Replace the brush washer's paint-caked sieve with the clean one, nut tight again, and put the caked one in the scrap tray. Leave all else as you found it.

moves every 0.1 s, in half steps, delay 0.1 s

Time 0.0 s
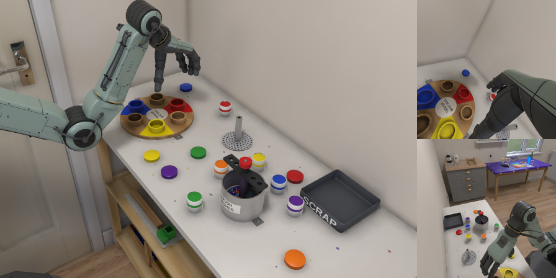C537 R473651524500600500557500582115t519487648i527625649m505626650r484626645e414662471

hold
R500496500
R500486500e500486500
R500472500e498472499
R500460500e500460500
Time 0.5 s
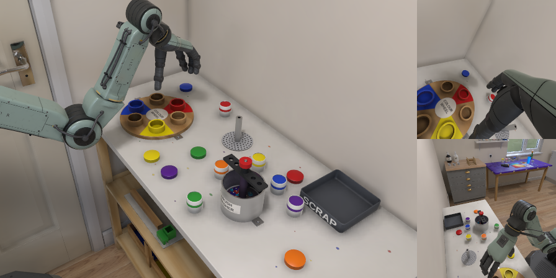C537 R473647524500600500557500582115t519487648i527625649m505626650r484626645e415658472

R498452499e504454501
R500448500e503452503
R500454500e502456501
R500460500e500460500
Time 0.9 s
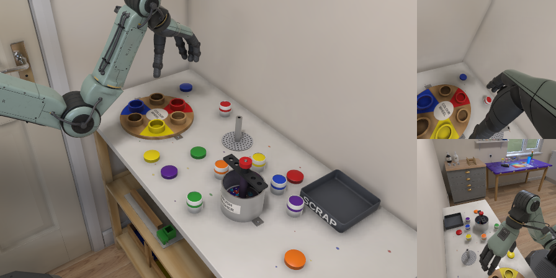C537 R473636524500600500557500582115t519487648i527625649m505626650r484626645e415648472

R500462500e498462499
R500458500e500460500
R500460500e500460500
R500460500e500460500
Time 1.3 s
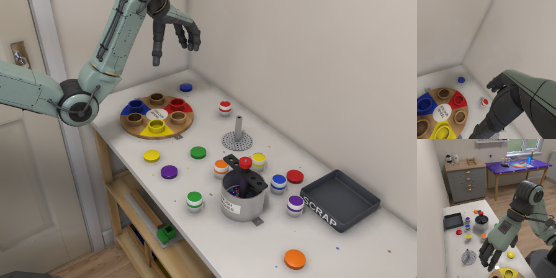C537 R473627524500600500557500582115t519487648i527625649m505626650r484626645e415639472

R500462500e498462499
R500462500e498462499
R500464500e498462499
R498470499e495468496
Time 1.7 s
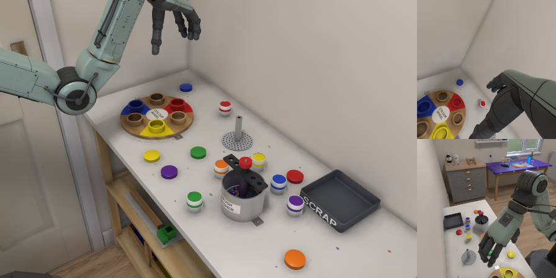C537 R473619524500600500557500582115t519487648i527625649m505626650r484626645e415630472

R498484499e494480498
hold
hold
hold
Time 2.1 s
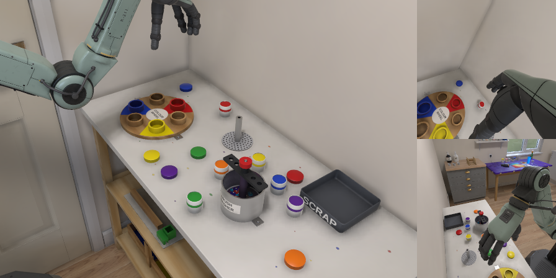C537 R473617524500600500557500582115t519487648i527625649m505626650r484626645e414628471

hold
hold
R500498500 B500500497
B500500488
B500500474
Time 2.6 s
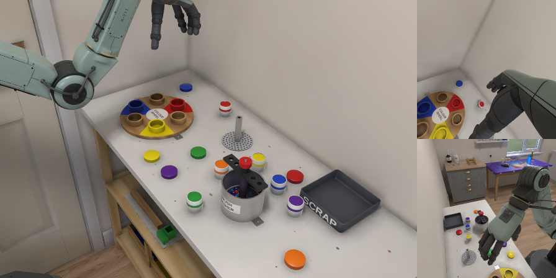C537 R474617523500600500558500582115t519487648i527625649m505626650r484626645e415628470

R503500497 B500500462
B500500453
R501498496 B500500446
B500500443
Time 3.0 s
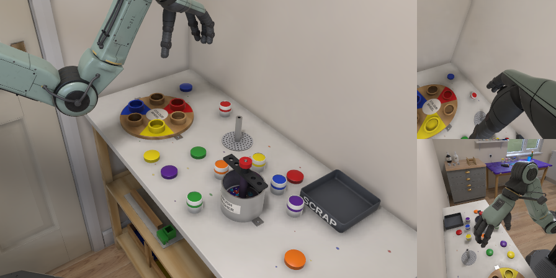C537 R486617504500600500567500574115t519487648i527625649m505626650r484626645e422628458

B500500444
B500500448
B500500455
B500500465
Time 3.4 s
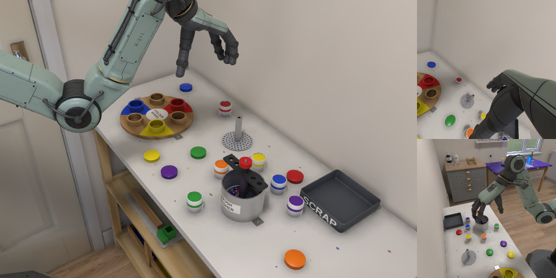C537 R499617477500600500579500561115t519487648i527625649m505626650r484626645e427628443

B500500477
R499500504 B501500490
R498500506 B507500499
B520500502
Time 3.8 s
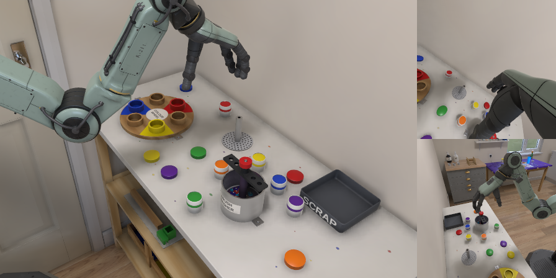C537 R502617467500600500582500557115t519487648i527625649m505626650r484626645e429628439

B534500501
B543500501
B544500501
B540500500
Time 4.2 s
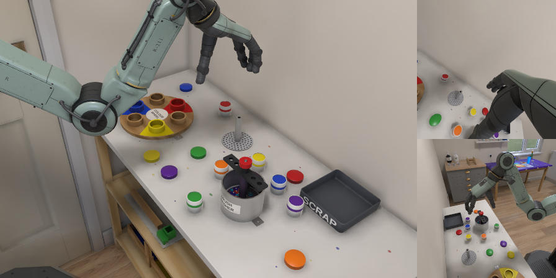C537 R515617477500600500582500557115t519487648i527625649m505626650r484626645e443628449

B530500500
B516500500
hold
hold
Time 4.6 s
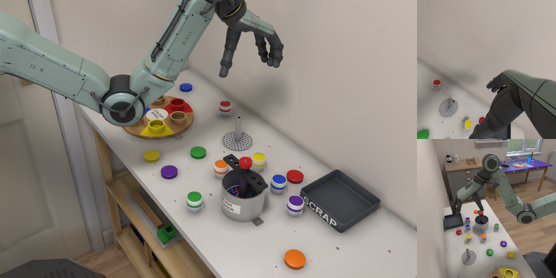C537 R524617484500600500582500557115t519487648i527625649m505626650r484626645e450628454

hold
hold
hold
hold
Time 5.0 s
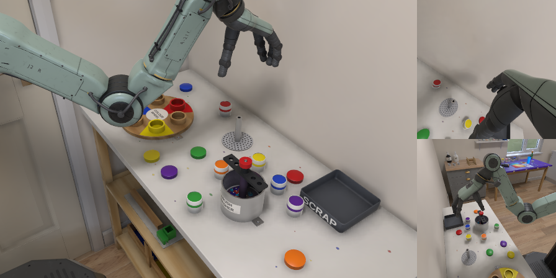C537 R524617483500600500582500557115t519487648i527625649m505626650r484626645e450628454

hold
hold
hold
Ri501500500m501500500r500488501
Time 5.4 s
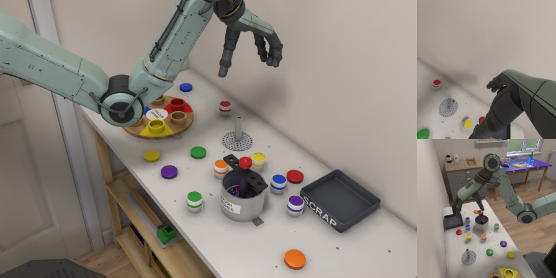C537 R523617483500600500582500557115t519487648i527625649m505626650r484626645e450628454

Ri502500500m502500500r500451492
Ri503500500m502500500r501429465
Rm502500500r503439437
Rr502470444
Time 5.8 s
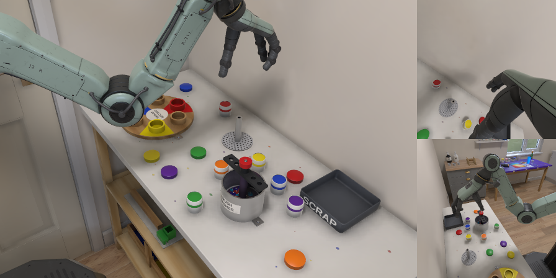C537 R524617483500600500582500557115t519487648i530625649m507626650r485564626e450628454

hold
Rr501500491
Ri500499500r500500497
R500504494500504500500t500504501i500494501m500496500
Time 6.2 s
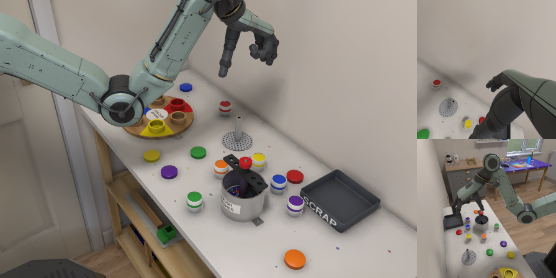C537 R524617483500600500582500557115t519487647i530625649m508626650r487548581e450628454

R500508484500508500500t500507501i500491501m500493500
R500516469500516500500t500510501i500489500m500490500
R500522454500526500500t500510500i500489500m500489500
R501526446500536500500t500510500i500489500m500489500
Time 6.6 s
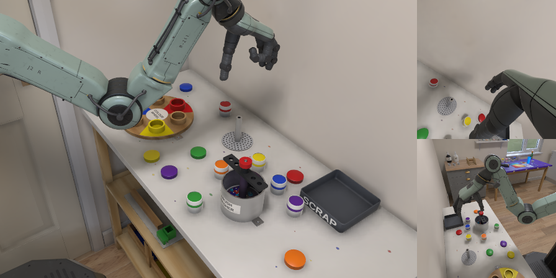C537 R524620478500600500587500549101t520496649i530613650m508617650r486548580e448631452

R501526444500542500500t500511500i501490500m500489500
R501528446500546500500t500511500i501489500m500489500
R502526449498548499500t500512500i500489500m500489500
R501526451498548499500t500511500i500489500m500489500
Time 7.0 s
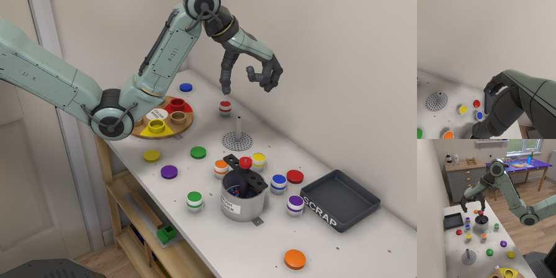C537 R524626466500600501598500518074t520509649i531600650m508603650r486548580e443637450

R501526452498548499500t500510500i500489500m500489500
R501524452498548499500t500510500i500495500m500490500
R501526452498548501500i500496500m500495500
R499528450499546502500t500502500m500496500
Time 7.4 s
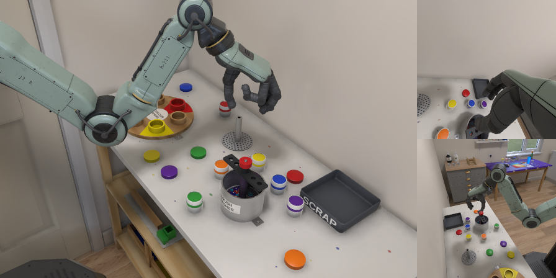C537 R524631454500600501598500481049t520521649i531589650m508590650r486548580e439640450

R500528448498546499500t500498500i500499500m501500500
R501528446498542499500t500504499i500497499m500496499r500500499
R501528451498536499500t500501500i499500500m500499500r500501500
R501524461498526499500t500503500i500499500m500498500
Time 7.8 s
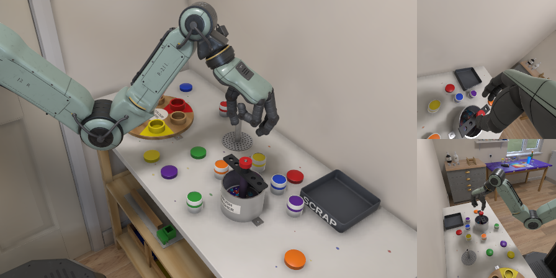C537 R525637443500600501587500450044t520524648i531587650m508587649r486548579e437643448

R502520471499518502500i500501500m500501500r500500501
R500516484499510502500m500501500
R500512494i500501500
hold
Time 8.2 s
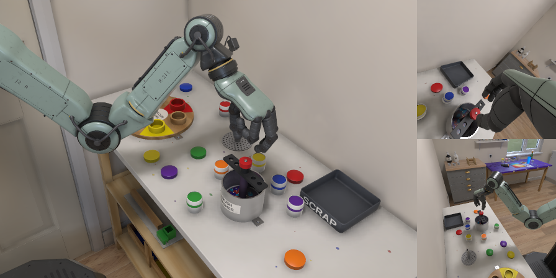C537 R525642437500600500580501440044t520525649i531587650m508588650r486548580e436644447

R500502500
hold
hold
hold
hold
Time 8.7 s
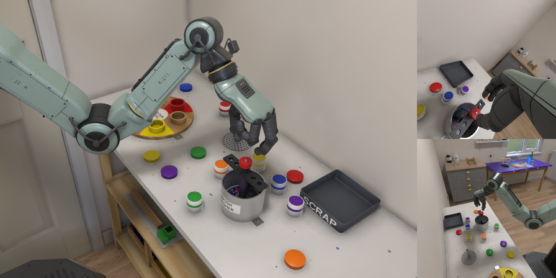C537 R525642437500600500580500440044t520525649i531588650m508588650r486548580e436644447

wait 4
R498514499
R496530499
R494546498501502498500
R492556498t500502500i500499500m500499500
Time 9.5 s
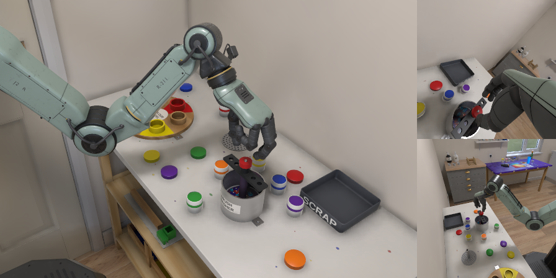C537 R524648437500600500580500440044t520525649i531588650m508588650r486548580e432647447

R494550500t500505500i500495500m500495500
R498534499t500508500i500492500m500492500
R500522500t500510500i500490500m500490500
R500514500
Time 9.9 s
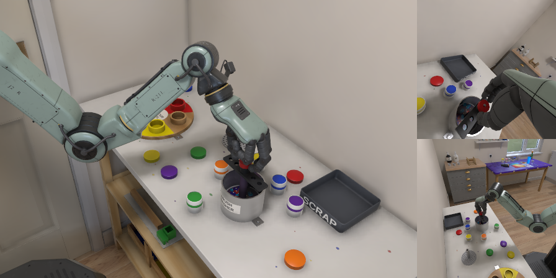C537 R524657437500600500580500439029t520532649i531580650m508580650r486548580e428650447

Rt500509498i500496499m500496499r500500498
Rt502522493i499490497m500491496r500500496
Rt504535486i498483494m499485493
Rt504536485i497482494m499484493r500500496
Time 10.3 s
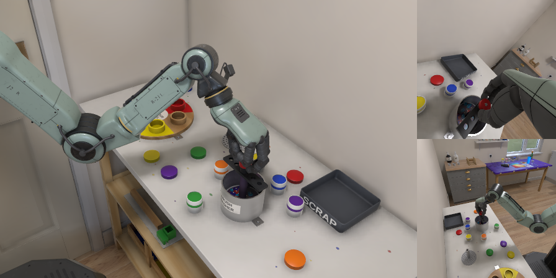C537 R523657437500600500580500439022t520537648i531578650m508577649r486548577e427651447

R502500501500498500500t504536485i497480493m499483493r500500497
R502500499500486500500r500500497
R501500498500470500500r500501497
R501500498500454500500t504534486i497482494r500501497
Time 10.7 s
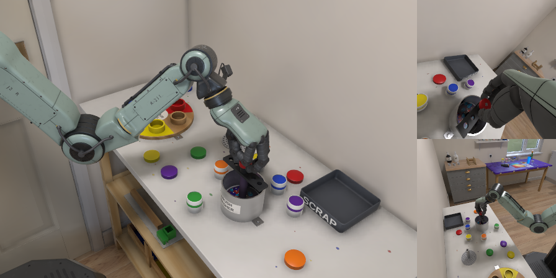C537 R523657437500600500586500449020t520537648i532577649m508576649r486549573e426651445

R501500498500442500500t504532487i497483494m500485494r500501497
R501500498500438500500t503531488i497483495m500486495r500501497
R501500498500438500500t503530489i497484495m500487495r500501497
R502500501500438500500t502529489
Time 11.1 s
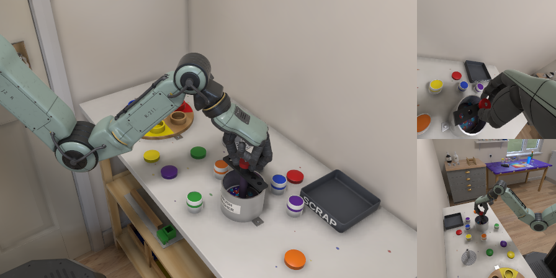C537 R523657437500600500600500492020t521537648i532577650m508576649r486550569e425652439

R502502501500438500500t502528490i497485495m499487495r500501498
R500502500502436501500t502527490m499488495r500501499
R500502500502440501500t502526490
R500500500502450501500t502526491
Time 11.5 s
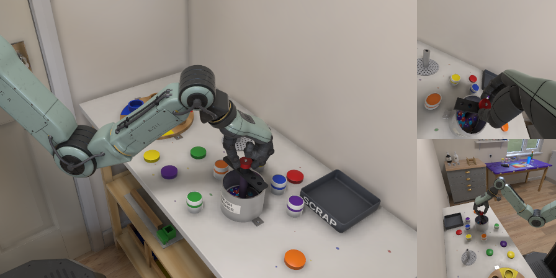C537 R523657436500600500592500539020t521537648i531577650m507576649r486551567e428649432

R500500500502464501500t501520494i498489497m500492497
R502500501500480500500t500507498i499496499m500497499
R503502503t501500500i500501500m500501500
R505502504t500500499
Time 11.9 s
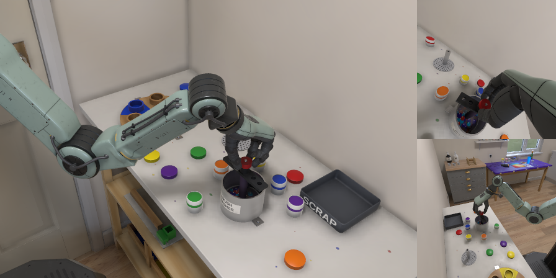C537 R524657437500600500584500554023t521535648i531577650m507576649r486551567e431647430

R509502507t500501500i500501500m500502500
R510502507t500501499i500502500
R515500506t500501499i500504500m500503500
R524502496500506500500t500498499i500507500m500507500r500499504
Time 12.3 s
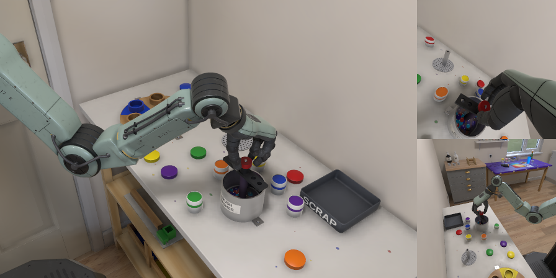C537 R525657437500600500584500554032t521528649i531580650m507578649r486551567e432646430

R535502487500510500500t499496499i500509500m501510500r500497507
R543502493501512498500t497499499i500506500r500497508
R544500506501512498500i499503500r500499507
R534498520501512498500t499506500m500501501r500500505
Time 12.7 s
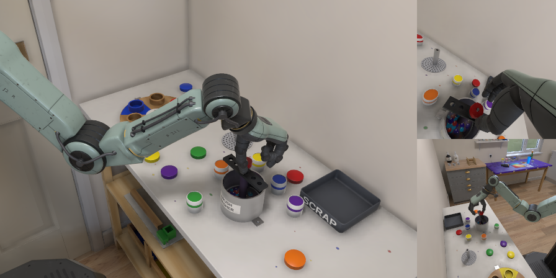C537 R533657436500600500588500548050t517519648i531588650m508588649r486548576e436643430

R522498531501512498500t501507500m500500501r500500504
R506498537500514500500t504508500
R490500537498514499500t508507500
R473502530498514499500t512502501
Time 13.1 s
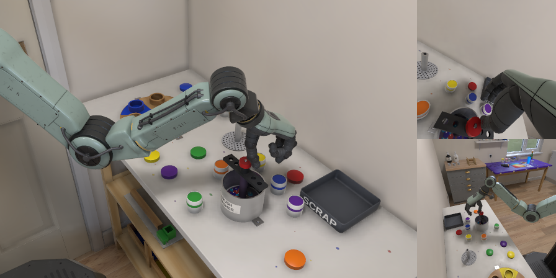C537 R536657442500600500592500540037t512532647i530588650m508588650r486548580e436643434

R462502516500514500500t512495502
R459504497500514500500t508491503
R465502478500512500500t503490502
R478500467502512501500t498494501
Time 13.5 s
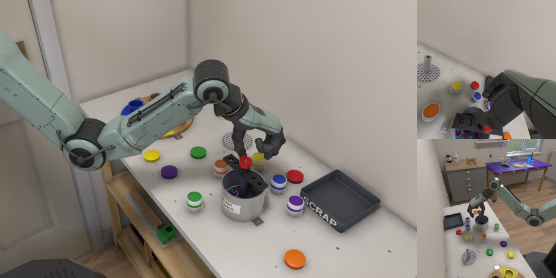C537 R528657442500600500595500532041t526527649i530588650m508588650r486548580e430648436

R492500462502512501500t496495500
R506500462500512500500t493496500
R522500465498512499500t492498499
R534500476498512499500t492501499
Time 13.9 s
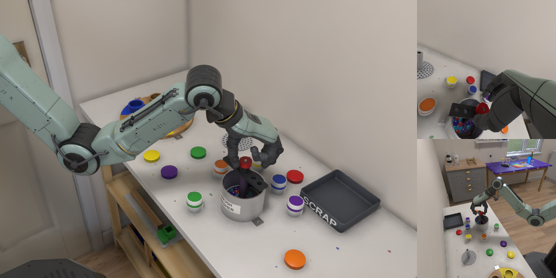C537 R528657435500600500597500523050t522519649i530588650m508588650r486548580e430648433

R540498492500510500500t494504499
R537498510500510500500t497507499
R531498523500512500500t500508500
R516498532500512500500t503508500
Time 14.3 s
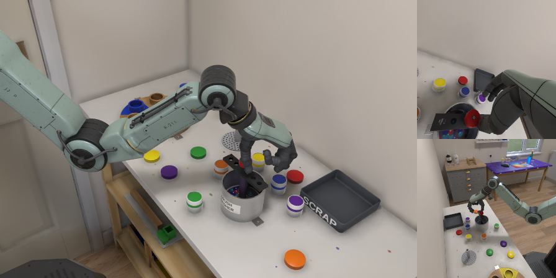C537 R536657435499600500599500514048t512521648i530588650m508588650r486548580e434645435

R500498537499512498500t507507500
R482502534499512498500t510502501
R467504528500512500500t511497501
R460504510499512502500t509491502
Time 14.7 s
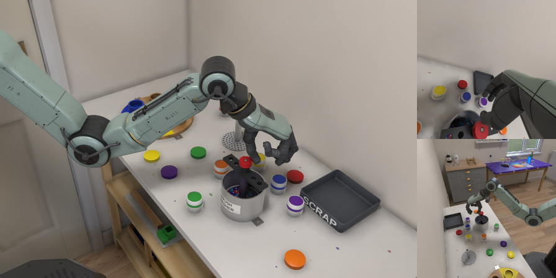C537 R534656442501600500600499506033t519536647i530588650m508588650r486548580e432647439

R458504493500512500500t505488502
R465502476500512500500t500488502
R477502464500512500500t497490501
R494500461500512500500t495494500
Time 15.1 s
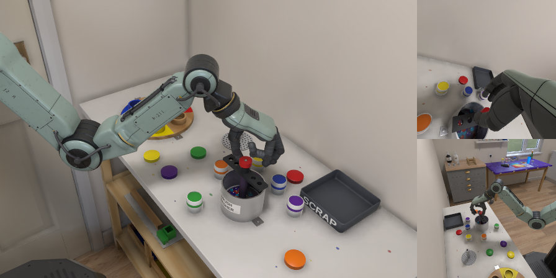C537 R527657438501600500600499497046t526523649i530588650m508588650r486548580e427651439

R511500461499512502500t494497500
R525500470499510502500t495501500
R534498483500510500500t495504500
R536500498500512500500t497507499
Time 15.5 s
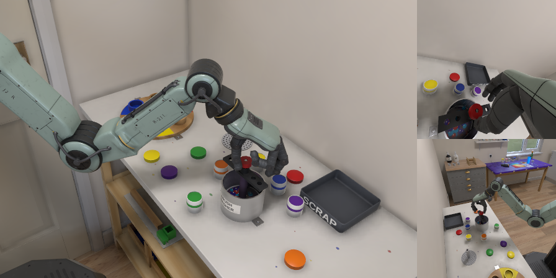C537 R531657431500600500599500488053t518515649i530588650m508588650r486548580e431648437

R534500512500512500500t500509499
R524500527501510498500t503510499
R512498539499512498500t507509500
R493500542500512500500t510505500
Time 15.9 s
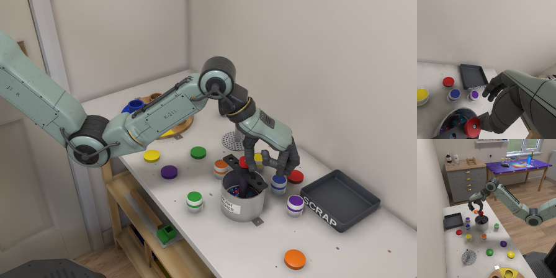C537 R537656434500600500598500480039t512530647i530588650m508588650r486548580e434646439

R477504539500512500500t510498501
R464504523500512500500t508493502
R457504505500512500500t504489502
R460502487500512500500t500489502
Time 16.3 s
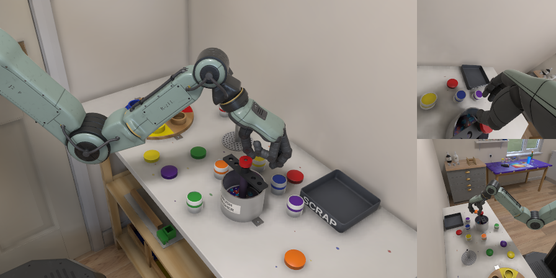C537 R531656439501600500596500471038t526531648i530588650m508588650r486548580e430649443

R468502474499512502500t497490501
R481502465499512502500t494492501
R499500460500510500500t493496500
R515498463500510500500t493500500
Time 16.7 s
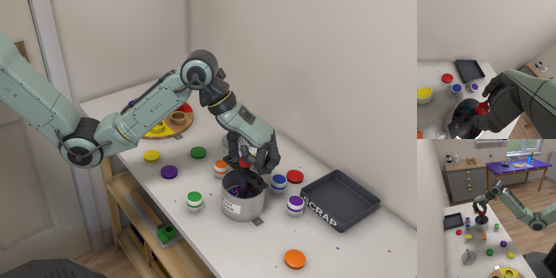C537 R527656432500600500593500463051t522518649i530588650m508588650r486548580e428650441

R526498472500512500500t495503499
R535500487500512500500t496507499
R537500502500510500500t499509499
R531498517498510499500t504510500
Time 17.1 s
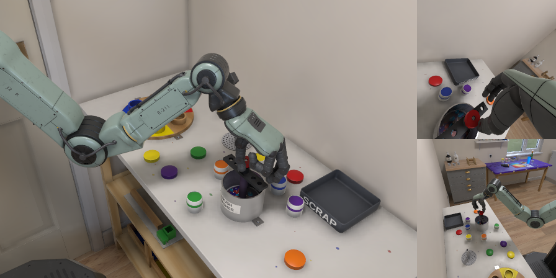C537 R533656428500600500589500455050t512519648i530588650m508588650r486548580e433647440

R520500531498512499500t508509500
R505500541500512500500t510505501
R488502542500512500500t510499501
R471504536500512500500t508493502
